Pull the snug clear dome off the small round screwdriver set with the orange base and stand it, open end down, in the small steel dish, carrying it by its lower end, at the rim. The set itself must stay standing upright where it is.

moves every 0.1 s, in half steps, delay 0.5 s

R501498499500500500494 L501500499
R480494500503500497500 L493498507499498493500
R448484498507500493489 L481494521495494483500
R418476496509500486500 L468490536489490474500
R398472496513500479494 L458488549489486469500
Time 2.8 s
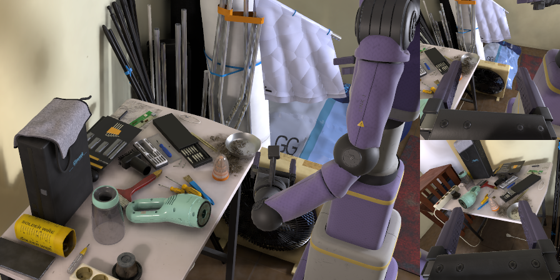C540 R591754627401507486489526596068e642700609 L543752531515507599598510484068e574708486

R388472497513500471500 L454488559488482467500
R388474497512500463495 L452490566486480472500
R401478496512502461500 L459490564486478480500
R421482496509502461500 L471492559487480487500
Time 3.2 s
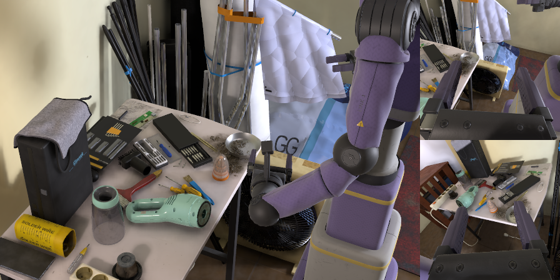C540 R580751627402514486490523597057e645697610 L539751536512510599599497488068e574708487

R432484496508502462500 L477494553487482493500
R442488501508504462500e414450575 L479496553486484500500
R453492504508506462500 L482496553484486504500
R459496501506506460500 L485496554484486507500
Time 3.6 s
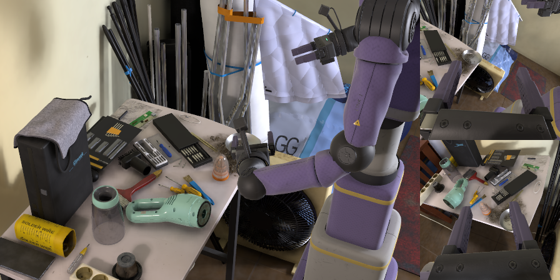C540 R555746626409539489495516599046e641693621 L529749550501518598597476503068e574710491

R458496502506508455500 L491500559480486514500
R453494501508508448500 L493502568474486522500
R458492497506508452500 L496498562476488524500
R468494495505508459500 L499498548480492522500
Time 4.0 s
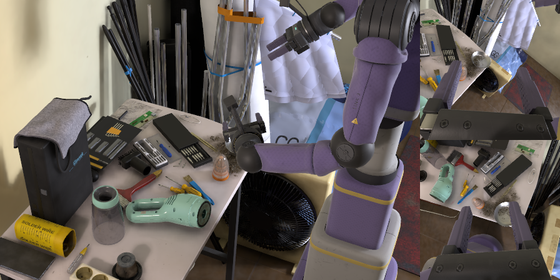C540 R541744626423564494502511599046e624683637 L523748563490529595595475517068e574711495

R482494495503504475500 L501498527487496515500
hold
hold
hold
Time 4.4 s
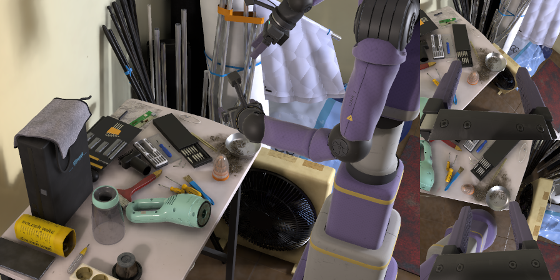C540 R531744627451587503511503599046e604680639 L521749577476542587595492530068e574712501

L501498499
hold
hold
R501498496501500499500
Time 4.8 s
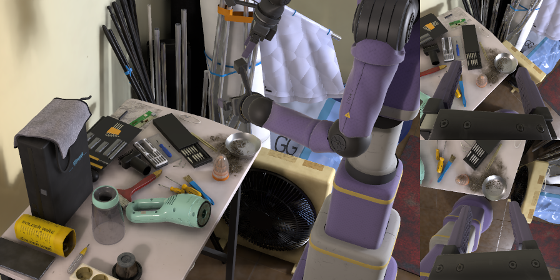C540 R529743627461592505513501599046e598680638 L521749581472546584595500532068e575713504

hold
hold
R501498496
R501502496 L501502496
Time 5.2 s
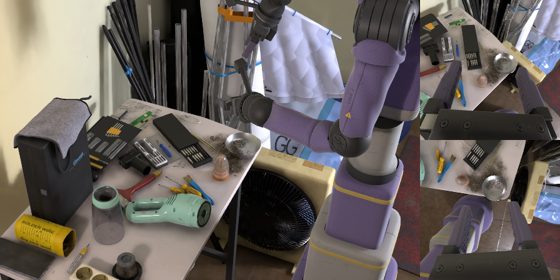C540 R529743627461592505513501599046e598680637 L521748581472546584595500532068e575713504

R501508496e500518497 L501510496e499512504
R503518497e500528497 L501518499e501524507
R503528497e497532500 L501528499e503534509
R500536497e497538500 L501536499e503540509
R500542497e496546499 L501544499e500542508
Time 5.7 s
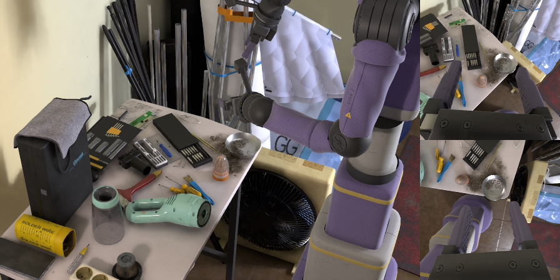C540 R529743626462592505513500599046e598680637 L521749581472546584595500532068e575713504

R501550499e496548496 L501550496e498542510
R503548497e496546499 L501548496e500540508
R503540497e497542500 L503540497e498540507
R503538497e497540500 L501538499e498540507
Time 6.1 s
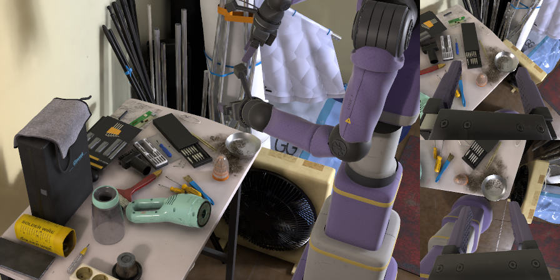C540 R529749626462592505513500599046e598687637 L521754581472546584595500532068e576720505

R503540497e496542499 L501540499e498540507
R500536497e496540501 L500536497e499540504
R500536497e496540501 L501538496e499542504
R503536497e497542500 L503538497e499542504
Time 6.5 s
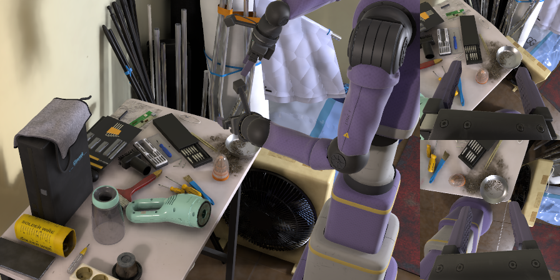C540 R529760626462592505513500599046e598697637 L521765581472546584595500532068e577729506

R503538497e497542500 L503540497e499540504
R500538497e494540500 L500538497e497540506
R500540497e494542500 L500538497e497540506
R503538497e497542500 L500538497e500540506
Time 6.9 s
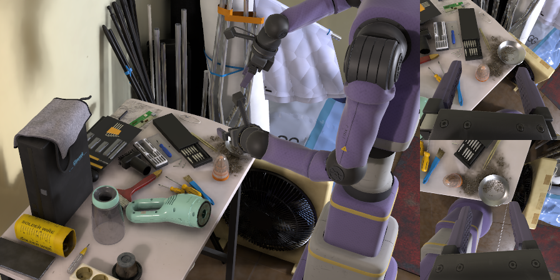C540 R529769626462592505513500599046e598706637 L521774581472546584595500532068e578738507

R503534497e499540501 L503536497e500540506
R501536499e496540501 L503536497e499540504
R500540497e494542500 L501538499e497540506
R500538497e496542501 L501538499e497540506
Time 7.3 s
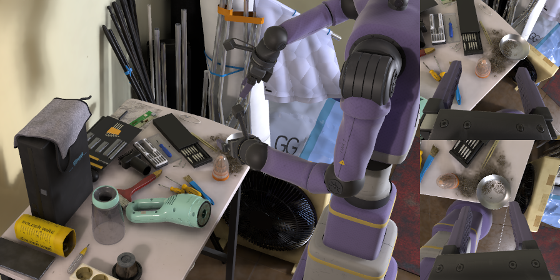C540 R529778626462592505513500599046e598715638 L521783581472546584595500532068e578747508

R501536496e496540501 L500538497e497540506
R503538497e496540501 L500538497e497540506
R501536499e497540503 L501536499e499540504
R501538499e496542501 L501538499e500542506
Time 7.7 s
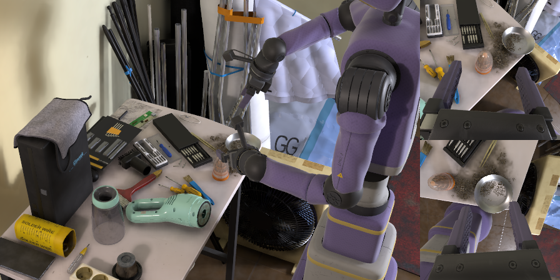C540 R529786626462592505513500599046e598724638 L521792581472546584595500532068e579756508

R500538497e496544501 L500540497e498542507
R500536497e496542501 L501536499e500542506
R501530499e499538504 L501530499e503540506
R501522499e499532504 L500522497e503536506
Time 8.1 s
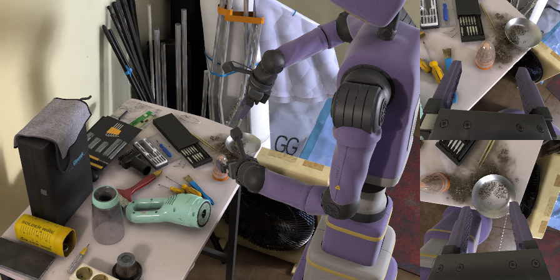C540 R529794626462592505513500599046e598731638 L521799581472546584595500532068e579763509

R500512497e497520503 L500514497e500522506
Le498508507
hold
R503500497
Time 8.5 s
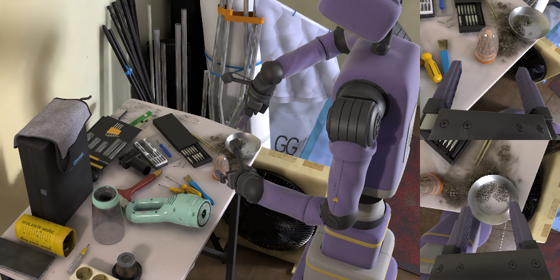C540 R529803626462592505513500599046e597740639 L521808581472546584595500532068e580772509

hold
hold
R500518497 L494516511
R500536497 L488534525
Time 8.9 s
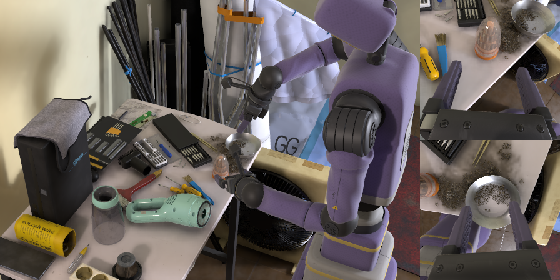C540 R528806626461592505513500599046e598744640 L521812581472546584595500532068e581777510

R501540499 L487538532
R501538499501502501500 L488534534500500500496
R500534497 L490528532
R501532496 L490524530500500500492
R503530497 L491518528
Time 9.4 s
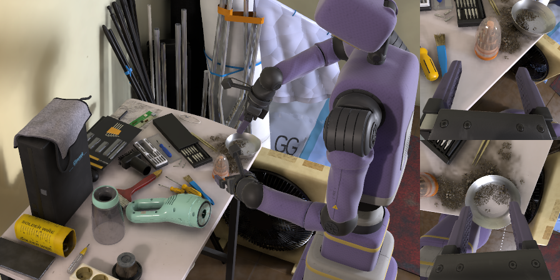C540 R529809626462592505513500599046e597746639 L520814583472545585595500532068e578777513

R501526499500500500500 L493512527500500500496
R500522497 L494508520
R503516497 L497506511
R503510497 L499502504
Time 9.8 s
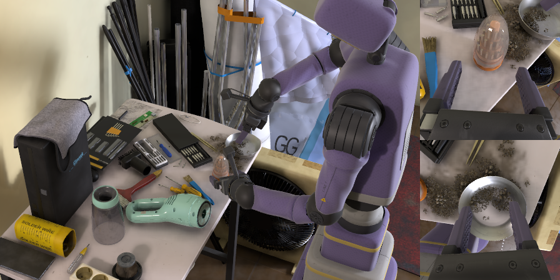C540 R528818626461592506514500599046e596750636 L517822591472545585595500532060e571776521

R503506497 L500498503500500500487
R500504497 L500498500
R500504497
R501504499
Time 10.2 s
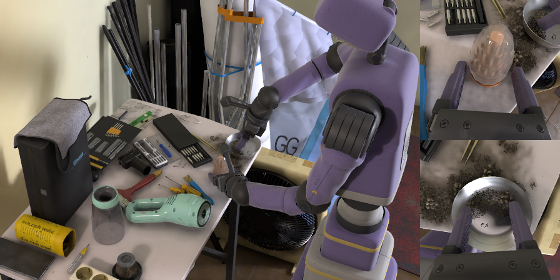C540 R528824626461592505514500599046e594752634 L515825596472545585595500531056e567775526

R501506499 L500498497500500500495
R501506499
L501498499
R501504499
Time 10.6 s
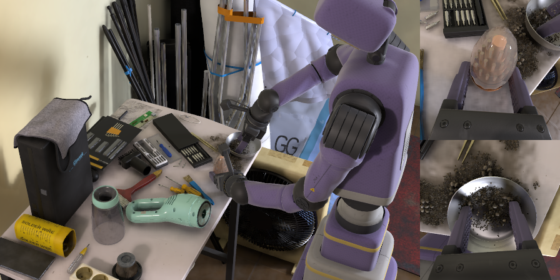C540 R528825626461592505514500599046e594753633 L515825597472545585595500531046e566774527

R501502499
R501500499
hold
R501498499
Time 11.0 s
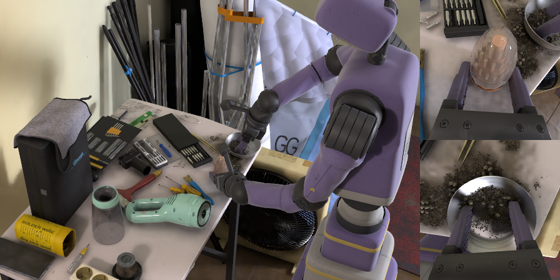C540 R528825626461592505514500599046e594753633 L515825597472545585595500531046e566774527

hold
R503496497
R503494497
R501494499
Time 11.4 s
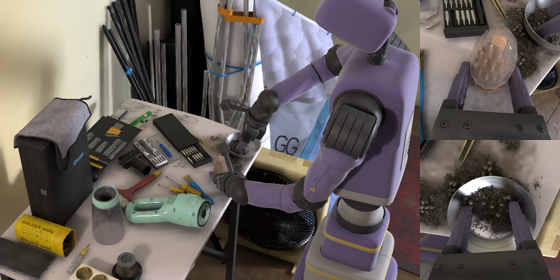C540 R528825626461592505514500599046e594753633 L515825597472545585595500531046e566774527

R500494497
R500494497
hold
hold
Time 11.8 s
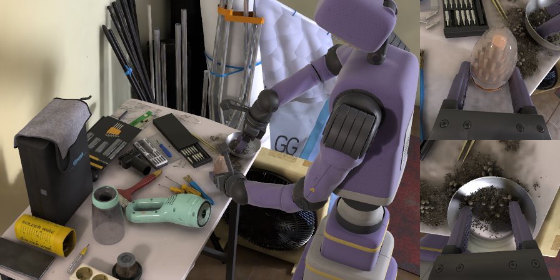C540 R528825626461592505514500599046e594753634 L515825597472545585595500531046e566774527

hold
hold
hold
L501496496
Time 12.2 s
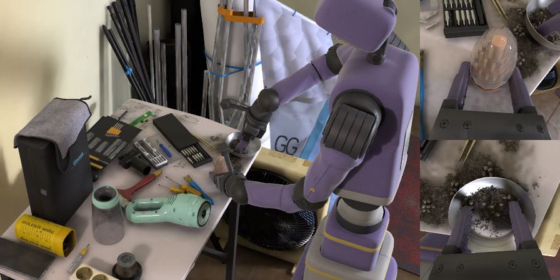C540 R528824626461592506514500599046e594752634 L515825597472545585595500531046e566774527

L503496494
hold
hold
hold
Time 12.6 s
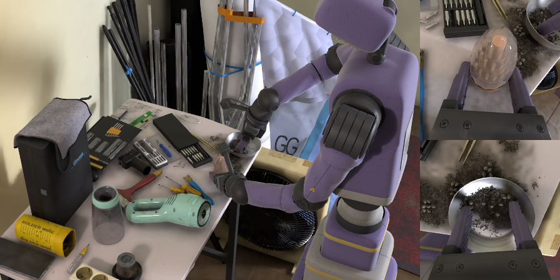C540 R528824626461592506514500599046e594752634 L515825597472545585595500531046e566774527

hold
hold
hold
hold
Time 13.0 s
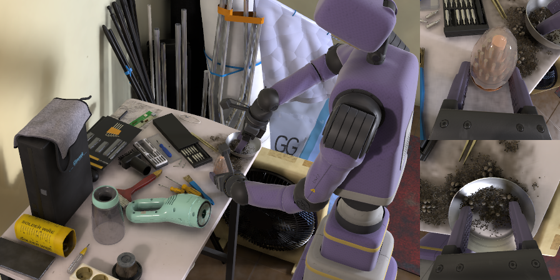C540 R528824626461592506514500599046e594752634 L515825597472545585595500531046e566775526

hold
hold
hold
hold
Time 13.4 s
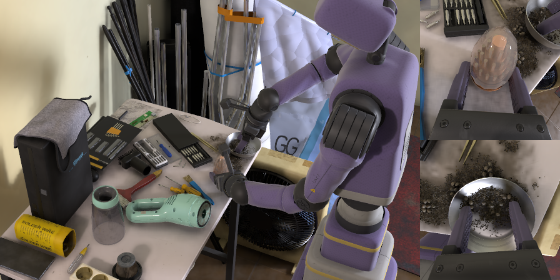C540 R528824626461592506514500599046e594752634 L515825597472545585595500531046e566774526

hold
hold
hold
hold
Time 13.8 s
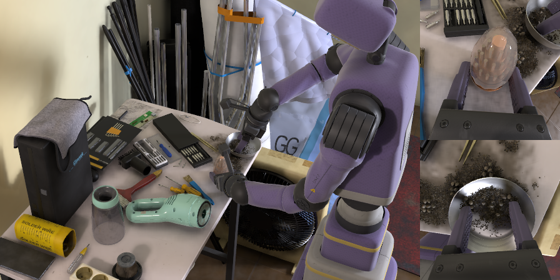C540 R528824626461592506514500599046e594752634 L515825597472545585595500531046e566774526

R503494497
R506474497500496500500
R507452493500492500506
R505446470500482500500
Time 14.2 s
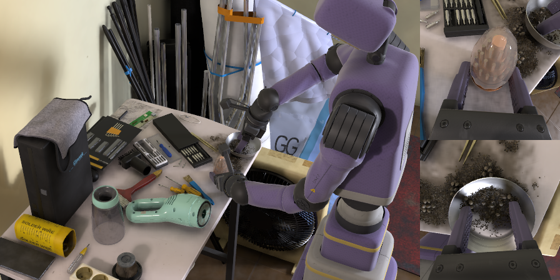C540 R528824626461592506514500599046e594752634 L515825597472545585595500531046e566774526

R497450448500472500509
R484458429500468500500
R476468418500468500503
R472476416500468500500
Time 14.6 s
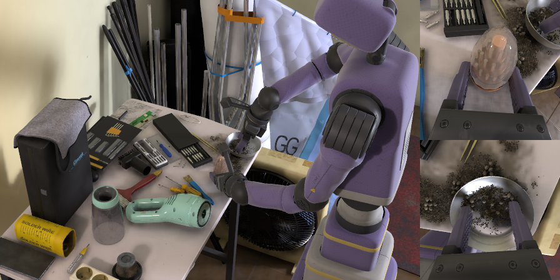C540 R529820626461592505512500599046e596750636 L515825597472545585595500531046e566774526

R472482422500468500500
R473504440500476500500
R474528459500488500500
R476540473
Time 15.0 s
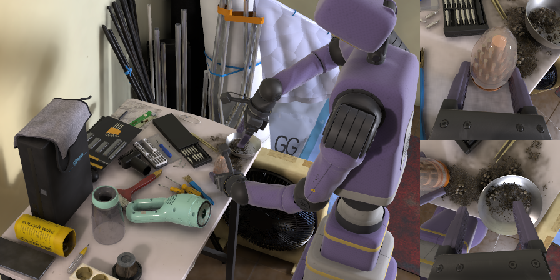C540 R527811616461592498494500600055e595748637 L515825597472545585595500531046e566774526

R480544486499498501497
R486542491
R489536494
R492526494
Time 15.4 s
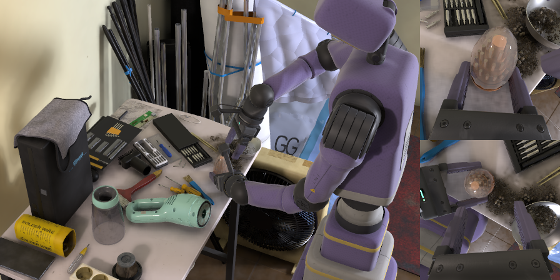C540 R521809600462592490473499596058e585749632 L515825597472545585595500531046e566774526

R494516494
R497510497
hold
R501500499
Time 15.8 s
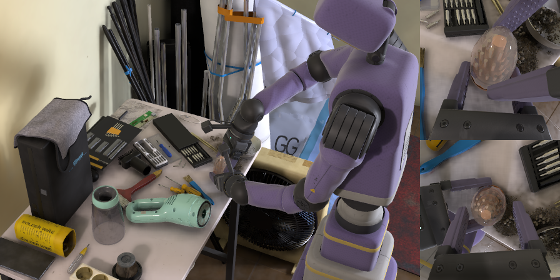C540 R516820596462592488470500595055e580755624 L515825597472545585595500531046e566775526

R501500499500500500485
hold
hold
hold
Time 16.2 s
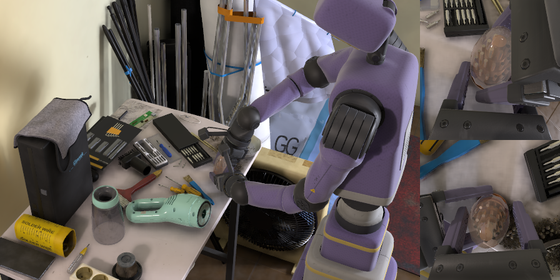C540 R514823596462592488470500595055e578756622 L515825597472545585595500531046e566774526

R503498500
R503498500501502499491
hold
R501498499500500500500
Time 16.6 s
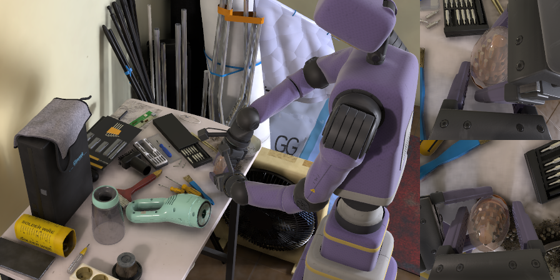C540 R514824596462592488470500595045e578756622 L515825597472545585595500531046e566774526

hold
hold
hold
hold
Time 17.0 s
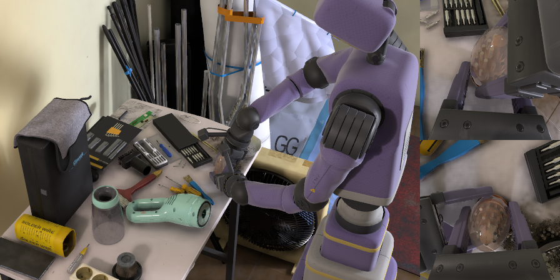C540 R514824596463592488471500596045e578756622 L515825597472545585595499531046e566774526

R503494500
R503488500
R501482499
R503482497
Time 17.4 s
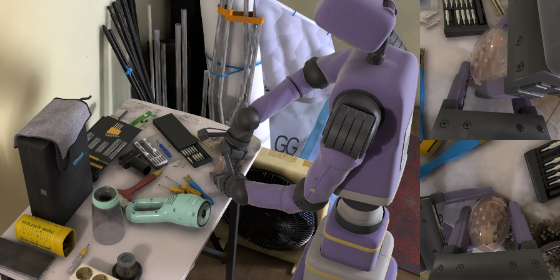C540 R514824596462592488471500596045e578756622 L515825597472545585595500531046e566774526

R503480497
R503480497 L501496499500500500514
hold
R501496499
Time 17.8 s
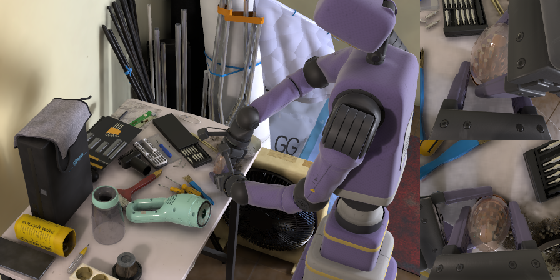C540 R514823596463592488471500596045e578755622 L515825597472545585595500531046e566774526

hold
hold
hold
hold
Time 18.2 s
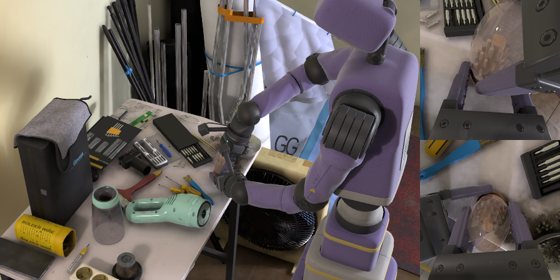C540 R514819596463592488471500596045e579754624 L515825597472545585595500531047e566774526

hold
hold
R504498499
hold
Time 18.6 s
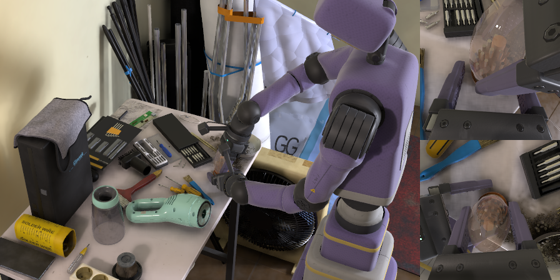C540 R514819596463592488471500596045e579754624 L515825597472545585595500531060e566775526

hold
hold
hold
hold
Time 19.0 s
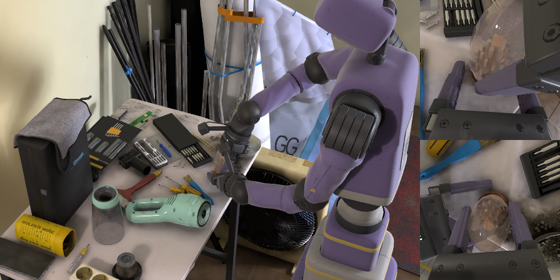C540 R514819596463592488471500596045e579754624 L515825597472545585595500531060e566775526

hold
hold
hold
R501478499 L506492480501500501504
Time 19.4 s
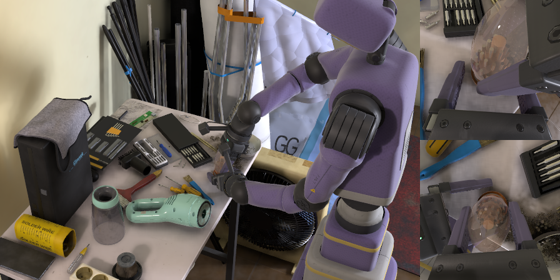C540 R514819596463592488471500596045e579754625 L515825597472545585595500531060e566775526

R501458499 L512486463500500500508
R501446499 L518478452
R506440503 L519470448
R512444519500508500500 L528466448501500501500
R522458537500516500500 L535466452
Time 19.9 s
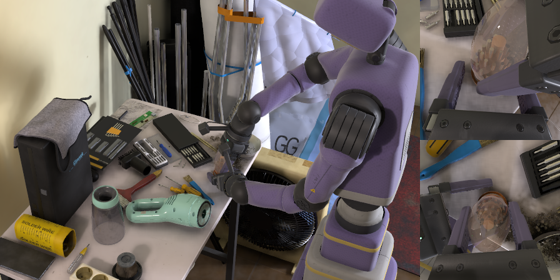C540 R514819596463592488471500596045e579754625 L515825597472545585595500531060e566775526

R533482554500524500500 L533466459
R541502569500530500500 L529470467
R543512576501532499500 L520478478
R543518576501534499500 L512486486
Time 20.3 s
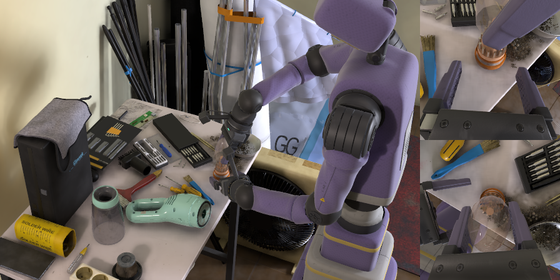C540 R515808596462592488471500596045e580750629 L518820587472546584595500532068e574777517

R539524568500532500500
R532532556500528500500
R522544534501516499500
R512550516
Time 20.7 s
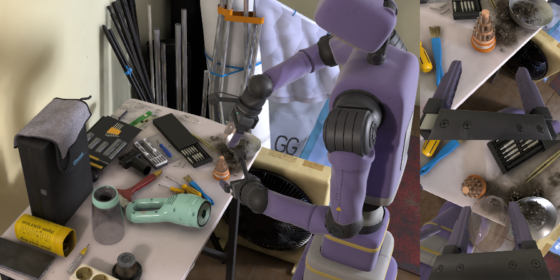C540 R522803610461592496491500600045e591746637 L526813578472545585595500532068e585776507

R507532504
R503508500501500501500
hold
hold
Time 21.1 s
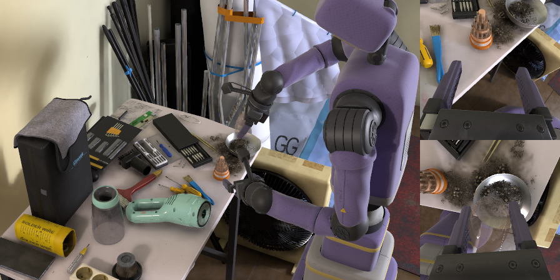C540 R530810624461592505513501599045e598746639 L526812577472545585595500532068e585776506

hold
hold
hold
hold
